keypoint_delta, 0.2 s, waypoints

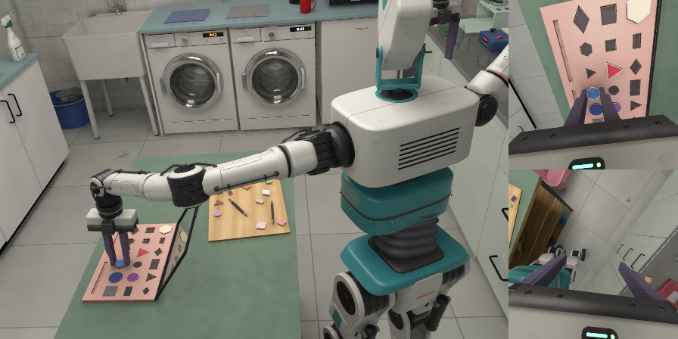R 505 571 1421, 0 100 0, 93 0 37, 128. L -466 937 992, -6 99 -9, 100 6 -6, 29. Base. Camera 963, -5 55 83, 100 8 0

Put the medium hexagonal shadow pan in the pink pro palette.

R500500500 L493501491485499520543505516 B500500500
